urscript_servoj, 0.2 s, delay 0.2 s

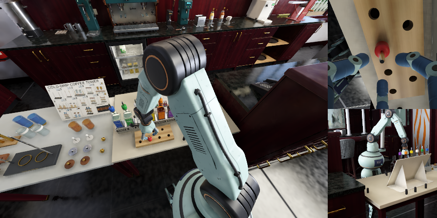R joints -18 32 120 -4 23 75, 390 132 872, 0 0 -100, 60 -80 0, 43, tips 0 -30 147, 26 15 147, -26 15 147. Torso joints 305. Base. Camera 40 179 1552, 58 -26 -77, -41 -91 0
servoj([-0.3135, 0.5573, 2.0909, -0.0711, 0.4013, 1.3027])
rq_move(177)
set_thumb([0.000, -0.030, 0.147])
set_index([0.026, 0.015, 0.147])
set_middle([-0.026, 0.015, 0.147])
set_torso([0.305])
set_base([0.000, 0.000, 0.0000])

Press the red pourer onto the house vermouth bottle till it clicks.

servoj([-0.3126, 0.6582, 2.0749, -0.0884, 0.3172, 1.3201])
rq_move(198)
set_thumb([0.000, -0.022, 0.147])
set_index([0.021, 0.012, 0.147])
set_middle([-0.019, 0.011, 0.147])
